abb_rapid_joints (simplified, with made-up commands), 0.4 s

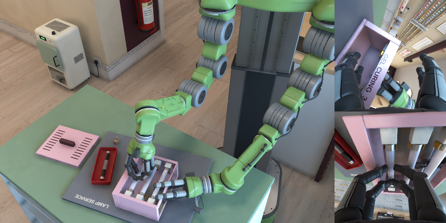R joints 16 3 63 54 136 123 34, 604 -350 96, 34 -11 -94, 7 99 -9, 8, tips 19 -10 145, 18 14 145, -18 7 143, -18 -1 142. L joints -26 23 30 29 112 -43 116, 658 -253 101, 46 -89 -1, 43 22 88, 126, tips 18 74 147, 18 -75 146, -18 -74 147, -18 74 147. Torso joints 689. Base. Camera 1236 16 1077, -68 -26 -69, -31 95 -4
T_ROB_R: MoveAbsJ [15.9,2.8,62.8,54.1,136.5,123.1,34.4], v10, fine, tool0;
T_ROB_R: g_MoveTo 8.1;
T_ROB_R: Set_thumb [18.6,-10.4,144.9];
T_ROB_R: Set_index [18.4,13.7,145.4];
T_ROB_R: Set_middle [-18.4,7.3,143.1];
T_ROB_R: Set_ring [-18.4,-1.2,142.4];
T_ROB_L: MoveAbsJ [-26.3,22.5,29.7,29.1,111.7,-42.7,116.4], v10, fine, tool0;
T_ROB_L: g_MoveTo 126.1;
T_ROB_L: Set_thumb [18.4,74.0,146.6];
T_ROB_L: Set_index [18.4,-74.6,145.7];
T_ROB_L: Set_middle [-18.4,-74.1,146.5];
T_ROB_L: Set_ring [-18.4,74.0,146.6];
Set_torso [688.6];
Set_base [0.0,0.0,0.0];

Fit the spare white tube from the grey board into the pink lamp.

T_ROB_R: MoveAbsJ [16.4,-1.4,63.2,59.9,139.3,120.2,36.1], v60, fine, tool0;
T_ROB_R: g_MoveTo 0.0;
T_ROB_R: Set_thumb [18.4,24.3,120.8];
T_ROB_R: Set_index [18.4,-33.5,107.8];
T_ROB_R: Set_middle [-18.4,-37.5,106.9];
T_ROB_R: Set_ring [-18.4,39.7,106.4];
T_ROB_L: MoveAbsJ [-26.3,22.4,30.1,29.0,111.2,-42.7,116.8], v10, fine, tool0;
T_ROB_L: Set_index [18.4,-80.1,143.9];
Set_torso [687.7];
Set_base [0.1,0.1,0.0];
